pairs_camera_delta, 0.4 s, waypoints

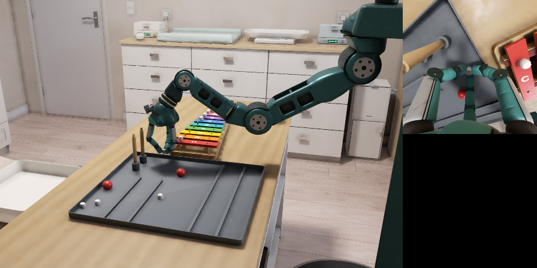R -121 50 1364, 0 93 36, 97 -8 21, 11, tips 0 -16 151, 11 6 151, -11 6 150. Base. Camera 1366, 0 -93 -35

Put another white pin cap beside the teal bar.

position x=+40 y=-123 z=+58 rotation rx=+0.0 ry=+7.6 rz=+2.6 grip=-11 thumb thumb_x=+0 thumb_y=+6 thumb_z=-3 index index_x=-8 index_y=-4 index_z=-5 middle middle_x=+7 middle_y=-4 middle_z=-4
